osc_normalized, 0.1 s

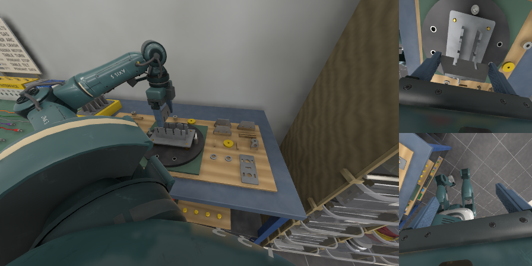R 303 -180 344, 0 0 -100, 0 -100 0, 110. L 270 477 159, -1 0 -100, 78 63 -1, 89. Base. Head 49 40. Camera 84 64 437, 50 58 -64, 76 -65 0

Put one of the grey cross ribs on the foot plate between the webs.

[0.000, 0.000, 0.000, 0.000, 0.000, 0.000, -1.00, -0.002, 0.002, -0.033, 0.002, 0.003, 0.009, -0.43, 0.000, 0.000, 0.000, 0.000, 0.000]
